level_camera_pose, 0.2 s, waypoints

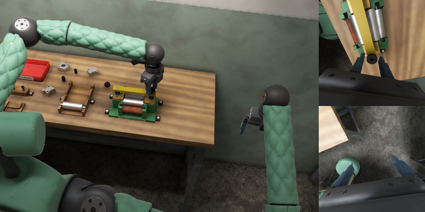R 429 993 731, 0 100 0, 97 0 -25, 110. L 29 1079 1027, 0 100 0, 57 0 82, 40. Base. Camera 1228, 4 76 65, 100 -6 0
R607748433500600500597500475110 L507770507500600500557500582040 B500500500

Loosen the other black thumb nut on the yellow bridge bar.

L507770507500600500578500563040
